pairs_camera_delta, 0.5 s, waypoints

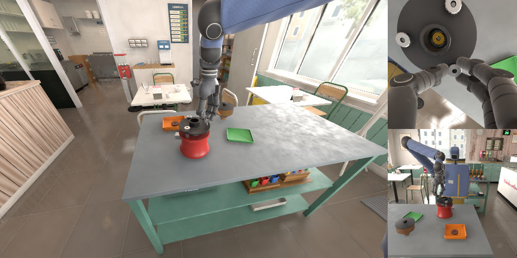R 60 -55 597, 1 82 57, 61 -45 65, 11, tips 0 -17 176, 15 16 178, -15 17 178. Camera 1335, 0 -82 -57

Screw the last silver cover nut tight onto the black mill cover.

position x=-1 y=+7 z=+6 rotation rx=+0.1 ry=+0.0 rz=+0.0 grip=-11 thumb thumb_x=+0 thumb_y=+9 thumb_z=-3 index index_x=+0 index_y=-9 index_z=-3 middle middle_x=+0 middle_y=-8 middle_z=-3
